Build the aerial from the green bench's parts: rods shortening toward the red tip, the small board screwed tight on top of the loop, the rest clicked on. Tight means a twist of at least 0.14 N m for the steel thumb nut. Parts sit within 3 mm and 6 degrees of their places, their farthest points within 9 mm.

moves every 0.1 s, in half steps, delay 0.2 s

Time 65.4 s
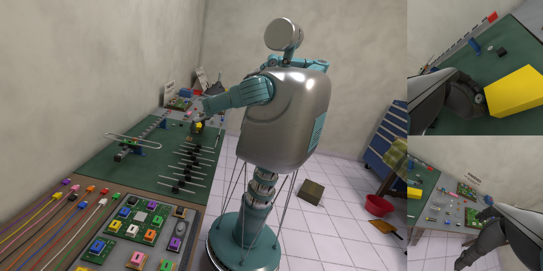C525 R594569618500600500426500567096t515488623i521606624m504606625e682521583 L509642561500600500595500532032t515477624i524430625m506430625e522575499

Lt500496500i500504500m500505500
hold
Lt500497500i500504500m500505500
Lt500497500i500504500m500505500
Lt500497500i500504500m500505500
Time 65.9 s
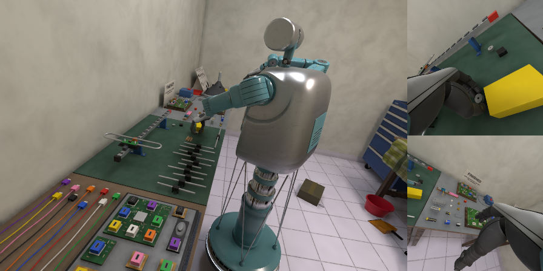C525 R594569618500600500426500567096t515488623i521606624m504606625e682521583 L509642561500600500595500532024t515473624i524434625m506435625e522575499

Lt500497500i500504500m500505500
Lt500497500i500504500m500505500
Lt500501500i500504500m500505500
Lt500497499i500501500m500501499
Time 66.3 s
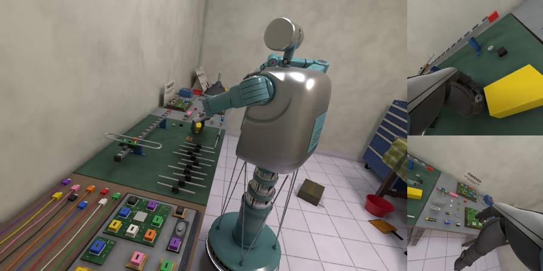C525 R594569618500600500426500567096t515488623i521606624m504606625e682521583 L509642561500600500595500532016t515471624i524438625m506441626e522575499

Lt501490497i499502499m500502498
Lt501483495i499504498m500504497
L499498498t501485496i499506498m500506497
L494486495500498500500i499508497m500507497
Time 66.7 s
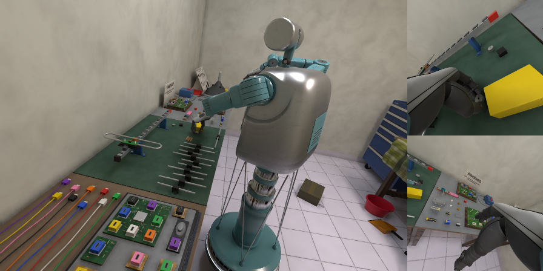C525 R594569618500600500426500567096t515488623i521606624m504606625e682521583 L509642561500600500595500532014t516469623i524438625m506442625e522575499

L485472486501494502500
L468468464502482499500e448486478
L449472441502472499500i499507498e428478467
L432476423500464500500e422478454
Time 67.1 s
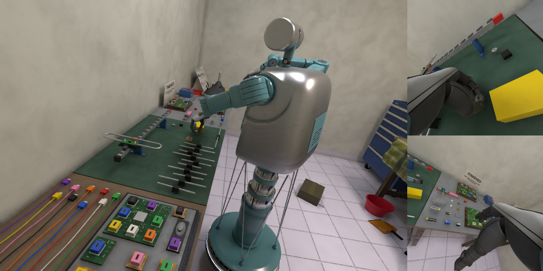C525 R594569618500600500426500567096t515488623i521606624m504606625e682521583 L506637557500600501593500537013t515469624i524439625m506442625e516574497

L427476417500460500500e428488445
L426472415499460498500e434494441
L426472415499460498500e438486439
L425474413499460498500e440478439
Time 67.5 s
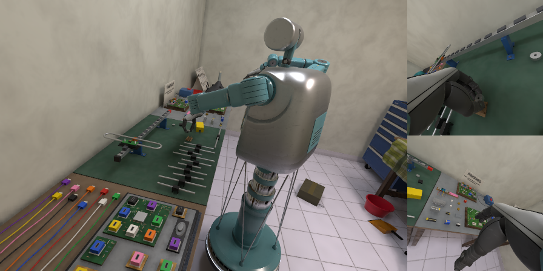C525 R594569618500600500426500567096t515488623i521606624m504606625e682521583 L494632543499600501582500558013t515469624i524439625m506442625e504571489

L426472415498460501500e445472438
L426472415498460501500e449468441
L426472415500460500500e453466440
L426474415499460498500e459466438
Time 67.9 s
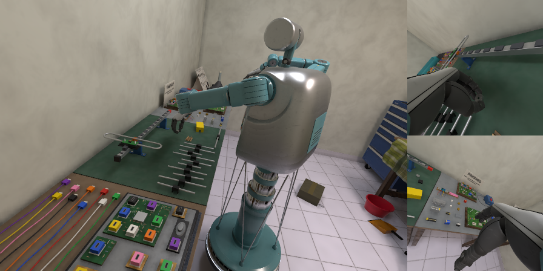C525 R594569618500600500426500567096t515488623i521606624m504606625e682521583 L476626523499600501559500581013t515469624i524439625m506442625e488565473

L426474415499460498500e468468440
L426474415500460500500e473472441
L426472415500460500500e477474443
L426472415500460500500e481474448
